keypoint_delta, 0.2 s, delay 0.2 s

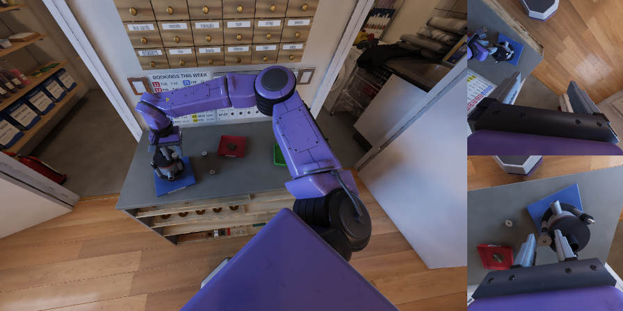R -231 468 390, 0 100 0, -98 0 -18, 38. L -445 145 189, 0 100 0, -77 0 -64, 94. Base. Head -40 50. Camera 629, 0 77 64, 100 0 0

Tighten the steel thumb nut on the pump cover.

R500500501482501532518500466 L500500500 B500500500 E500500
